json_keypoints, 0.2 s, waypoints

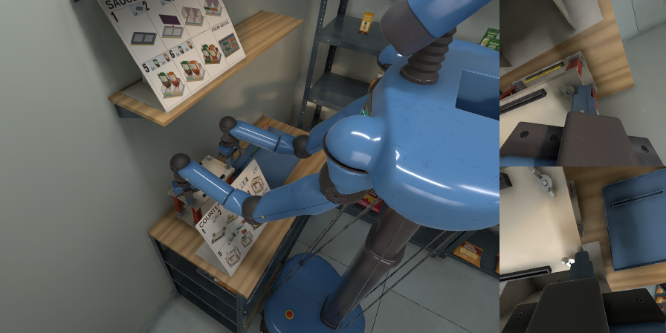R 599 -54 1033, 0 0 -100, -6 -100 0, 0. L 615 218 1032, -1 0 -100, 60 80 -1, 0. Base. Camera 54 691 1984, 35 -59 -73, -85 -53 2
{"right": {"points": [599.2, -54.2, 1153.2, 599.9, -43.9, 1033.3, 598.8, -63.9, 1033.2]}, "left": {"points": [616.3, 218.4, 1152.5, 621.2, 226.5, 1032.4, 609.3, 210.4, 1032.5]}, "base": [0.0, 0.0, 0.000]}

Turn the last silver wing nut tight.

{"right": {"points": [572.3, -48.2, 1152.8, 572.4, -38.1, 1032.8, 571.2, -58.3, 1032.8]}, "left": {"points": [633.6, 198.8, 1153.1, 639.3, 206.9, 1033.1, 627.4, 190.8, 1033.1]}, "base": [-0.1, 0.1, 0.000]}
